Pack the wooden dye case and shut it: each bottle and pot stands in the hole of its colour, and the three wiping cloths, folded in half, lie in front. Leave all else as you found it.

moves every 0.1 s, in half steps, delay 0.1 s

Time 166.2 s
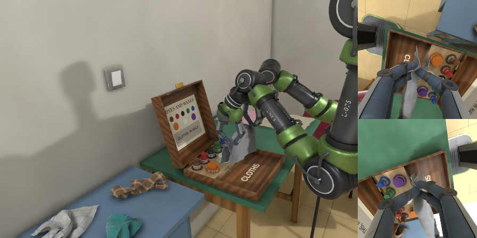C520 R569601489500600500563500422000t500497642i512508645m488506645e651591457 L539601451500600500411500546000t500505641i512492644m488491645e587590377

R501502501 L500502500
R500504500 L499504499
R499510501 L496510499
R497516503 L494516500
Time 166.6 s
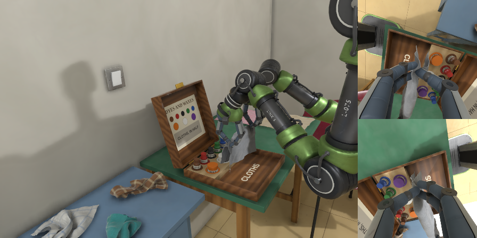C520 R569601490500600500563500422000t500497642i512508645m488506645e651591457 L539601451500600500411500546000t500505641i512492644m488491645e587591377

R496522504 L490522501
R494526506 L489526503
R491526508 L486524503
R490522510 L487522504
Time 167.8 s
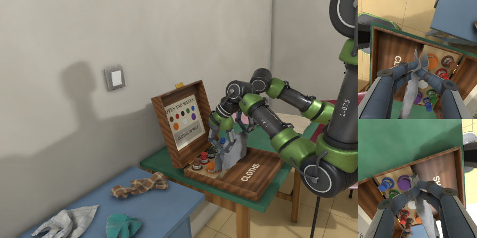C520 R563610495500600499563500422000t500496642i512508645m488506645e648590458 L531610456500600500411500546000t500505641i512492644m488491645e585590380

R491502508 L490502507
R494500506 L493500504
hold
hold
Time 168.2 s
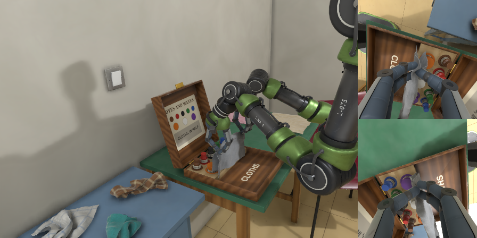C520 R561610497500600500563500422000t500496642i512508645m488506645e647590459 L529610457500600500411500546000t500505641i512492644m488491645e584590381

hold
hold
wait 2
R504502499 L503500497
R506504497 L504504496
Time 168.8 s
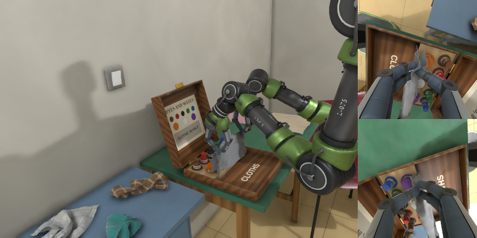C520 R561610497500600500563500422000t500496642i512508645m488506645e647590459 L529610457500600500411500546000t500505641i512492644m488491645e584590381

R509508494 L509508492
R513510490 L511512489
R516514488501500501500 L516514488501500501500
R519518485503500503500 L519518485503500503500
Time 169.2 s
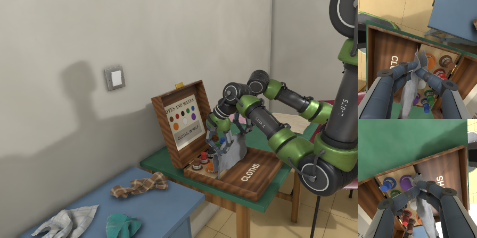C520 R562612496500600500563500422000t500496642i512508645m488506645e649590458 L530612456500600500411500546000t500505641i512492644m488491645e586590379

R520520483504500504500 L520520483504500504500
R521520485504500504500 L520520483504500504500
R521520485504500504500 L520520483504500504500
R521520485504500504500 L520518483504500504500
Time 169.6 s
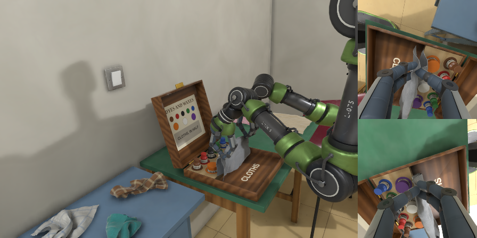C520 R566616493497600502563503422000t500497642i512508645m488506645e656591456 L534616454497600503411496545000t500505641i512492644m488491645e589591373

R520520483506500506500 L520520483504500507500
R520520483504500507500 L520520483
R520518483504500507500 L520520483506500506500
R521520485503500506500 L520520483504500504500
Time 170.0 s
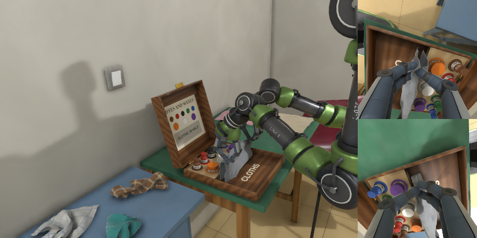C520 R568619491494600504563507422000t500497642i512508645m488506645e663591454 L536619451494600504411493545000t500505641i512492644m488491645e592591367

R521520485504500504500 L520520483506500506500
R520520483504500504500 L520520483506500506500
R520520483504500504500 L519520482
R520520483506500506500 L520520483504500504500
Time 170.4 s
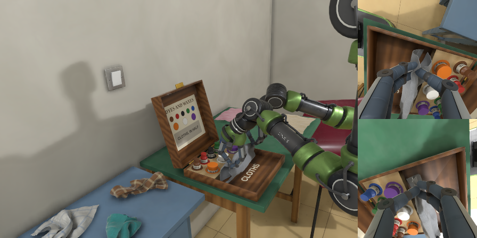C520 R572622488491599506562510423000t500497642i512508645m488506645e669591452 L540622449491599508411489545000t500505641i512492644m488491645e595591360

R521520485506500506500 L520520483503500506500
R521520485506500506500 L520520483504500507500
R521520485503500506500 L521520482506500506500
R523518483503500506500 L521518482506500506500
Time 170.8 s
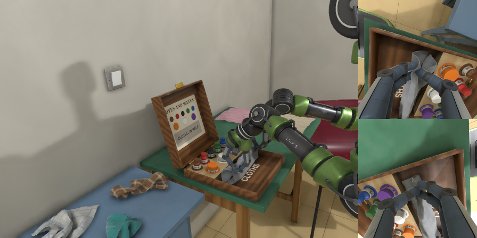C520 R575626486488599510562515423000t500497642i512508645m488506645e676590451 L543626446488599510412484545000t500505641i512492644m488491645e597590354

R521518482504500507500 L521518482506500506500
R521518482506500506500 L521518482504500504500
R521518482506500506500 L521518482504500504500
R523518483504500504500 L521518482504500504500
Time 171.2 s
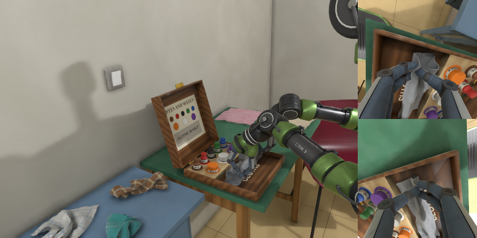C520 R578629483485598512561519423000t500497642i512508645m488506645e683588451 L546629443485598513412481544000t500505641i512492644m488491645e599588347

R523516483504500504500 L521516482504500507500
R523516483504500504500 L521516482506500506500
R520514483506500506500 L520514483506500506500
R519512485 L517512483504500504500
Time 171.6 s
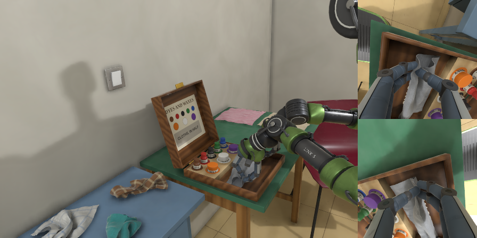C520 R582632480482597514561522424000t500497642i512508645m488506645e689587452 L550632441482597515413477544000t500505641i512492644m488491645e599587341

R514508489501500504500 L513508487
R510506493 L510506490501500501500
R504502496501500501500
R503502497
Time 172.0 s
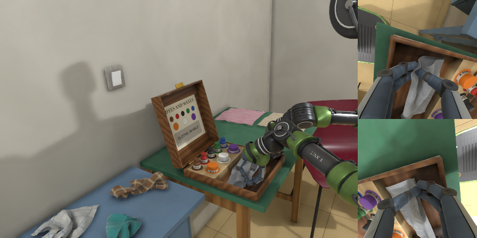C520 R584634478480597515561525424000t500497642i512508645m488506645e692586453 L552634439480597517413475543000t500505641i512492644m488491645e599586338

hold
R503500500
hold
hold
L503498497
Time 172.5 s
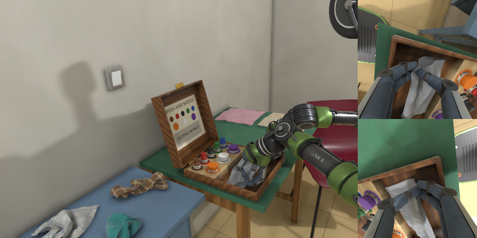C520 R584634478480597516561525424000t500497642i512508645m488506645e692586453 L552634439480597517413475543000t500505641i512492644m488491645e599586338

R506498497 L504498496
R509498494 L509498494
R510498493 L507498493
R507498493 L507498493
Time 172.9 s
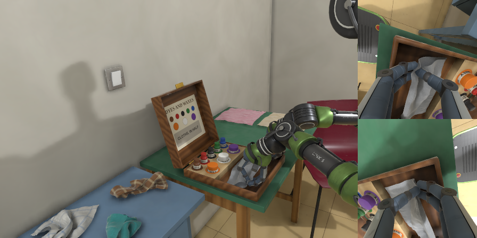C520 R585634478480597516560525424000t500497642i512508645m488506645e693585453 L553634438480597517413475543000t500505641i512492644m488491645e598586337

R506498494 L507498493t500489495
R504500496t500506497i500493497m500494497 Lt500495498i500506498m500507497
Rt500493502i500503500m500505500 Lt500506502i500496501m500498500
Rt500484504i500511502m500512502 Lt500514504i500490502m500491501
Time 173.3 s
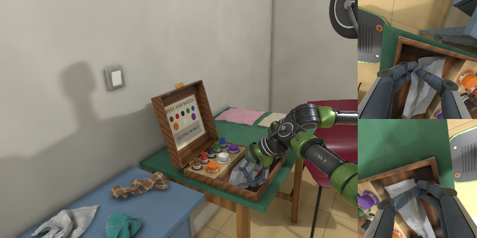C520 R586633477480597516561525425000t500496642i512508645m488507645e694585454 L554633437480597517413475543000t500505642i512492645m488490645e598585336

Rt500483504i500512502m500513502 Lt500516504i500488502m500490502
hold
Rt500495500i500510501m500504500 Lt500505501i500491501m500496501
Rt500499500i500510501m500501500 Li500491501m500499500
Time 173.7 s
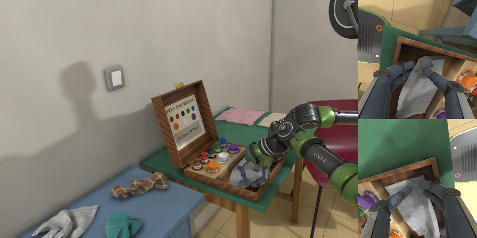C520 R586633477480597516561525425020t500480645i512514645m488519647e694585454 L553633437480597517414475543020t500520646i512485645m488481647e598585336

Ri500510502
Ri500511502 Li500491502
Ri500511502 Li500490502
Ri500511502
Ri500511502 Li500490502
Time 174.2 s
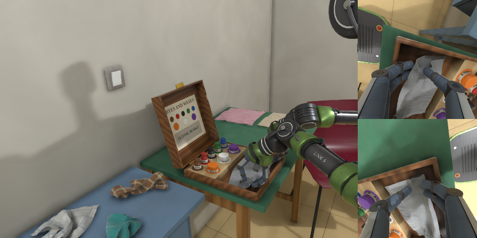C520 R585633477480597516561525425021t500480645i512517646m488519647e694585454 L553633437480597517414475543021t500520646i512483646m488481647e598585336

hold
Ri500510502
R503502497 Li500491503
R503500497 L504500499
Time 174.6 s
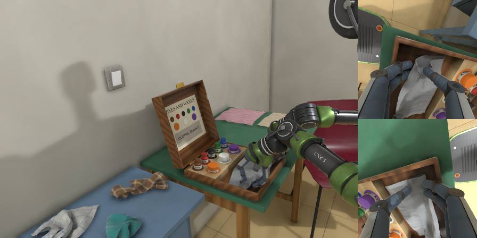C520 R586633477480597516561525425022t500480645i512519646m488519647e694585454 L553633437480597517414475543022t500520646i512481646m488481647e598585336

R503496497499500499500i500509502 L504496499499500499500i500492502
R504490496 L504490499
R503482497497500497500i500507502 L503482497497500497500m500499500
R500474500496500496500 L500474500496500496500
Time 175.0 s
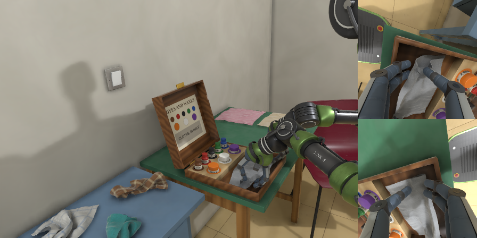C520 R586632477481597515561524424025t500480645i512524647m488519647e693585454 L554632437481597516413476544025t500520646i512475648m488481647e598585336

R497470503493500493500t500497500i500503500m500503500 L497470503496500493500t500503500i500501499m500497500
R494468506492500491500i500497499 L494468506493500490500i500503499
R491468508492500491500t500494500i500498498m500506500 L491468506492500491500t500505500i500501499m500495500
R489466508493500490500t500496500 L489464508492500491500t500504500i500500499
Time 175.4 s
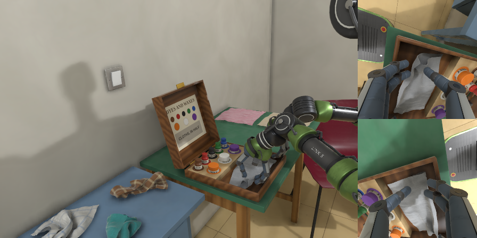C520 R586627477485598511562518424029t500477645i512526648m488521647e690586452 L553627438485598513412481544029t500523646i512475648m488479647e599587341

R487464510493500490500t500494500i500502499m500506500 L487464510490500490500t500506500i500497499m500494500
R487464510492500489500t500496500 L487464510492500489500t500504500
R489466511492500489500t500495500i500504500m500505500 L487466510492500489500t500505500i500495500m500495500
R490468510493500490500 L489470508493500490500
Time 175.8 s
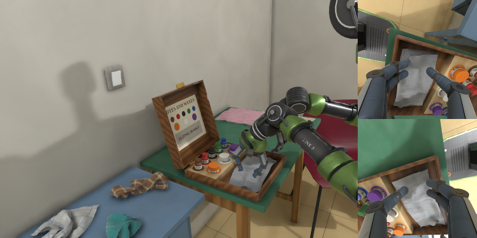C520 R583621479491599507563511423038t500472646i512527647m488527647e682589451 L551621439491599508412488545038t500528646i512473647m488473647e598589348

R491474506493500493500i500503500 L491474508493500493500t500503500i500497500m500497500
R494482503 L496482504494500494500
R497488503497500497500t500499500 L497488503
L500494500
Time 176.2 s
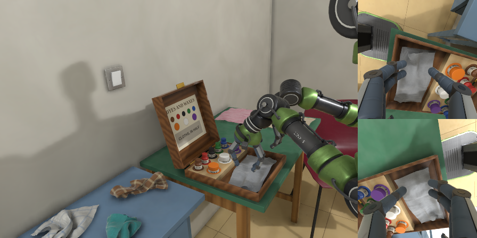C520 R582617480495600503563506423044t500469646i512530647m488530647e677590452 L550617440496600504411494546044t500531646i512470647m488470647e597590354

hold
hold
hold
B498495500
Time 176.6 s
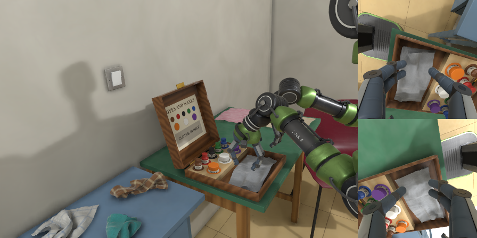C520 R582617480496600503563505423045t500468646i512530647m488530647e676590452 L550617440496600504411495545045t500532646i512470647m488470647e597590354

B495486500
B491475500
B487465500
B484456500
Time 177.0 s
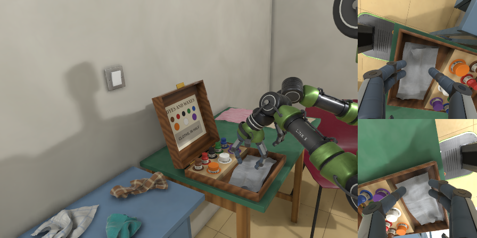C520 R589617485496600503563505423045t500468646i512530647m488530647e684590456 L557617445496600504411495546045t500532646i512470647m488470647e605590359

B481449500
B479443500
B478438500
B477435500
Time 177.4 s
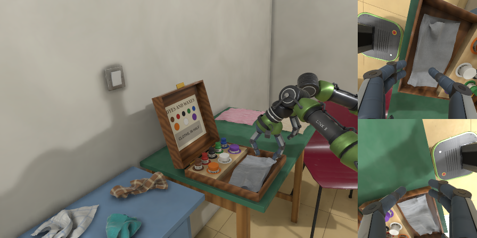C520 R611617498496600503563505423045t500468646i512530647m488530647e705590469 L579617458496600504411495545045t500532646i512470647m488470647e626590372

B476434499
B475434499
B476436500
B478440500
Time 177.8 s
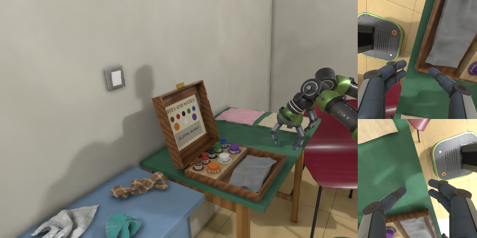C520 R636617513496600503563505422045t500468646i512530647m488530647e730590484 L604617474496600504411495546045t500532646i512470647m488470647e651590387

B480445500
B483452500
B486460500
B489469500
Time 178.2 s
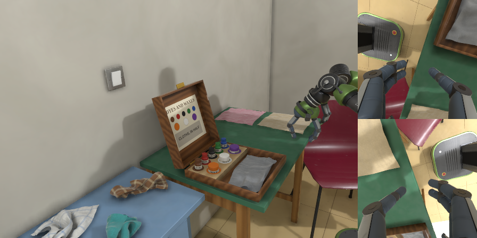C520 R655617525495600503563505422045t500468646i512530647m488530647e749590496 L623617485496600504411494546045t500532646i512470647m488470647e670590398

B492478500
B496488500
hold
hold
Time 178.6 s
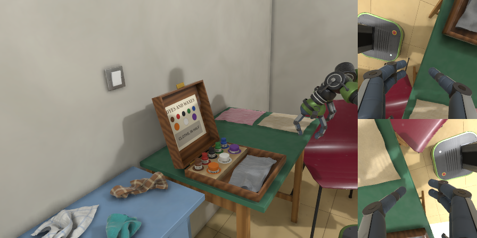C520 R661617528495600503563505422045t500468646i512530647m488530647e755590499 L629617489496600504411494546045t500532646i512470647m488470647e675590402

R497500497
hold
hold
L504498501
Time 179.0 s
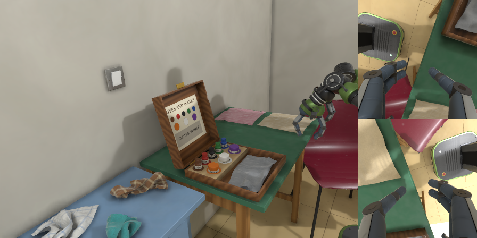C520 R660617528496600503563505422045t500468646i512530647m488530647e754590499 L628617488496600504411495546045t500532646i512470647m488470647e675590402

R501498504 L501498504
R501498510500502500500 L501500510
R500498523 L500500523
R501500535500504500500t500499500i500501500m500501500 L501500535499502499500t500501500i500499500m500499500
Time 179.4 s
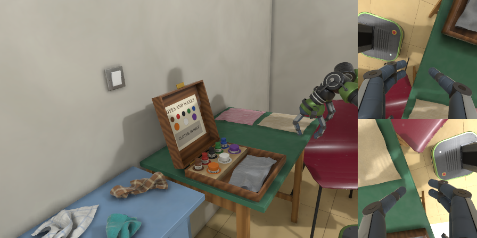C520 R660617530496600503562505422045t500468646i512530647m488530647e754590499 L628617490496600504411495546045t500532646i512470647m488470647e674590403

R501500552499506499500 L501498552
R502500565499508499500m500502500 L502498565499502499500
R500498578499510499500i500501500 L502498579499502499500i500499500
R499498585499510499500t500499500i500501500 L500498586499502499500t500501500i500499500m500499500
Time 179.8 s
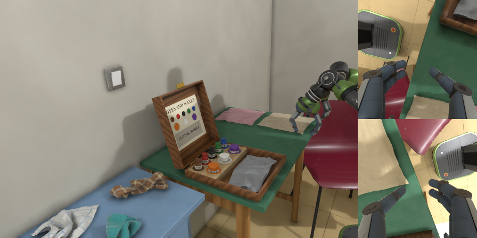C520 R660617540497600502559504419046t500468645i512531647m488531647e750590498 L628617500497600503412496547046t500532646i512469647m488469647e671591413

R500498589500510497500 L501498591499502499500
R500498589500510497500t500499500i500501500m500501500 L501498591499502499500t500502500i500498500m500498500
R501498588500510497500t500499500i500501500 L501498591499502499500t500501500
R500498589499512499500t500498500i500502500m500502500 L501498591499502499500t500501500
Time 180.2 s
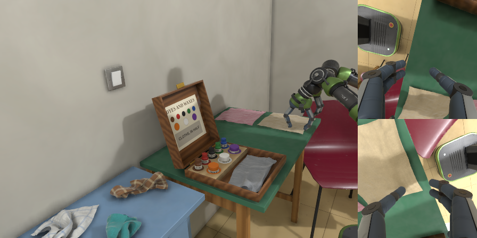C520 R660617555498600501554502416048t500467645i512532647m488532647e742591500 L628617516498600501412497548049t500534646i512468647m488468647e666590428

R500498589499512499500 L501498591500502497500t500501500
R500500589499510499500 L501498591500502497500i500499500m500499500
R501502588501510499500 L503500589500502497500t500501500
R504504588501508499500 L506502589499502499500
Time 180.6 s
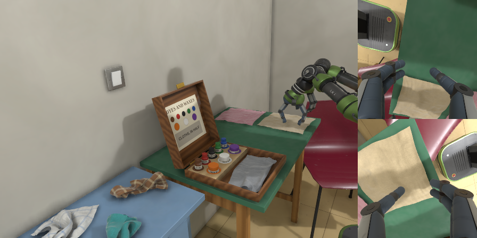C520 R660617571499600500549500413051t500465645i512533647m488533647e733591506 L628617532499600500413499549050t500534646i512467647m488467647e663587443

R507506588501508499500 L507506588500502500500
R509508586500508500500 L509510589500502500500
R509512586500508500500 L510514588
R511516584500506500500 L511516586501502499500
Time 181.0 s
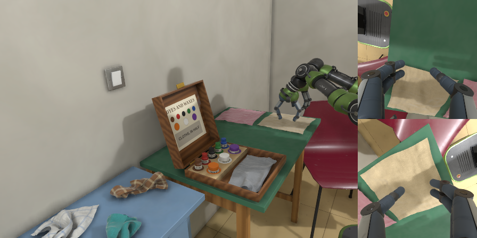C520 R661619586500600499544500410051t500465645i512533647m488534647e728590513 L630619547500600499413500550051t500535646i512467647m488467647e662582456

R511516581500504500500 L513516579
R513516574503504500500 L513516574
R510512562503504500500 L513512562501502501500
R509510550 L509510550
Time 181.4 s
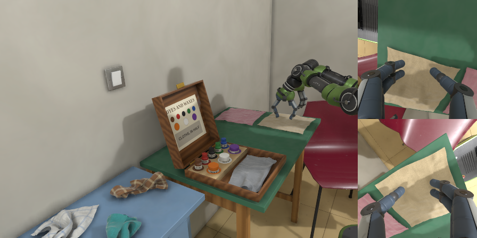C520 R663622600500600499542500409051t500465645i512533647m488534647e724588519 L632622561500600499414500551051t500535646i512467647m488467647e661575467

R505506534 L505506534
R504504521500502500500 L504504521
hold
L501500501
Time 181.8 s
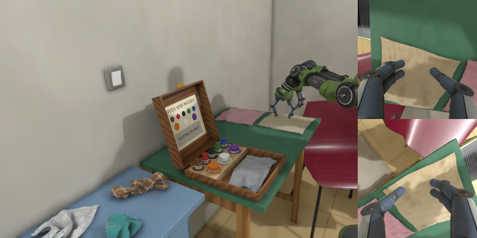C520 R664623605500600500541500409051t500465645i512533647m488534647e723587522 L633623566500600499414500551051t500535646i512467647m488467647e661572472

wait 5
R499498496 L499498496
hold
hold
hold
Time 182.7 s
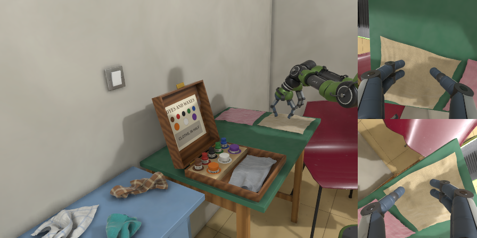C520 R663623605500600500541500409051t500465645i512533647m488534647e723587522 L632623566500600500414500551051t500535646i512467647m488467647e661572472

hold
R500502497 L500504497
R499508496 L497510497
R499522496 L494522497
R496534496 L490532496499500499500
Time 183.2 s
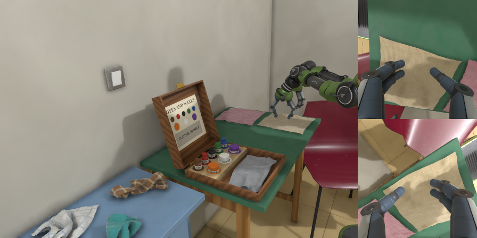C520 R663625604500600499541500409051t500465645i512533647m488534647e723587522 L632625566500600500414500551051t500535646i512467647m488467647e661572472

R496544496499500499500 L487544496
R494552494 L486550497500500497500
R496550496500500497500 L486550497500500497500
R497544494 L489546497
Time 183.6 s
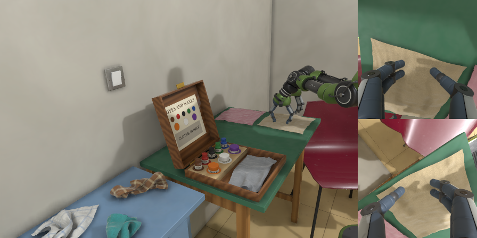C520 R662633604501600499541498409051t500465645i512533647m488534647e723588521 L630633566501600499414502551051t500535646i512467647m488467647e660571472

R499532496 L492534497
R499522496500500500500 L497524497
R500514497 L500514497500500500500
R500512497 L500512497
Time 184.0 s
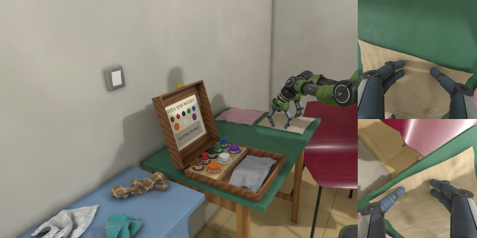C520 R662638604501600499541498409051t500465645i512533647m488534647e723588521 L629638566501600499414502551051t500535646i512467647m488467647e659571473

R501510499 L500510497
R501508499 L500508497
R501506499 L500508497
Lt500502500
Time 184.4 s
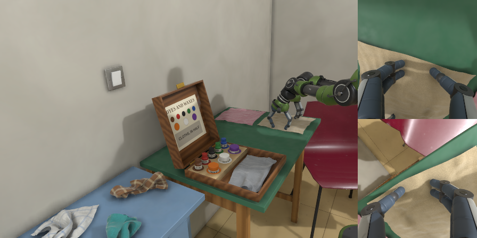C520 R662639604501600499541499409051t500466645i512533647m488534647e723588521 L629639566501600499414501551050t500534645i512467647m488467647e659570473

R500506497 L501508496
L501508496
Lt500503501
Rt500498501
Li500499500m500499500
Lt500503501
Rt500503500i500497500m500497500 Lt500498500i500502500m500502500
Rt500508498i500493499m500493499 Lt500493499i500506499m500506499
Rt500514497i500489498m500489498 Lt500488497i500510498m500510498
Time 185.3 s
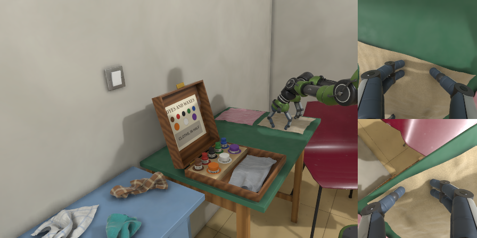C520 R662640604501600500541499409050t500466645i512533647m488534647e723588521 L629639566501600499414501551050t500534645i512467647m488467647e659570473

Rt500512497i500492498 Lm500510498
Rt500513497i500491498m500486497 Lt500483496i500511498m500512498
Rt500505500i500496500m500488499 Lt500490498i500507499m500507499
Rt500501501i500498501m500491500 Lt500496500i500504500m500505500
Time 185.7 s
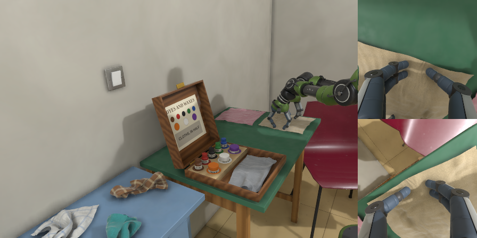C520 R662640603501600498541498409028t500480642i512522644m488529645e723588521 L629640566501600499414502551027t500520642i512477645m488475645e659570474

Rt500487503i500509502m500503501 Lt500513504i500491502m500494502
Rm500504502 Li500489502m500492502
Rt500490502i500508501m500504501 Li500488502m500491502
R501504499t500493502i500506501m500504502 Lt500510502i500490502m500491502
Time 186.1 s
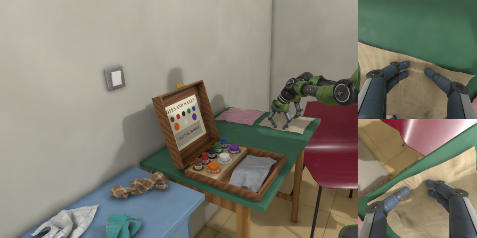C520 R662640603501600498541498409037t500474644i512527646m488529646e723588521 L629640566502600499414502551034t500524644i512473646m488474646e659570474

Rt500493502 Lt500510502m500492502
R499498499500500500500t500492502i500504501m500505502 L499500499t500511502i500493502m500492502
R499500499t500491501m500505501 L499500499t500512502m500492501
Rt500491501 Lt500512502i500494501
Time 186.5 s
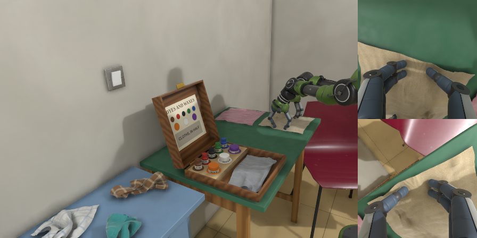C520 R662640603501600498541498409042t500471645i512531647m488529647e723588521 L629639566502600499414502551041t500527645i512469647m488470647e659570474

Rt500492501i500500499m500504500 Lt500512501
Rt500492501i500499500m500504500 Lt500512501m500497500
Li500498500m500503500
Ri500499500 Li500499500m500505499
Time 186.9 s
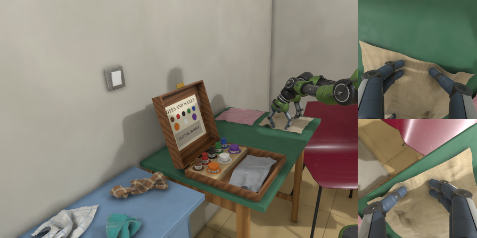C520 R662640603501600498541498409045t500469645i512531647m488532647e723588521 L629639566502600499414502551051t500533645i512466647m488464647e659570474

Rt500493501m500501500 Li500501500
Lt500506501
Rt500491501i500501500m500501500 Lt500505501i500502500
R501496501499500499500 L499496496500500497500t500504501
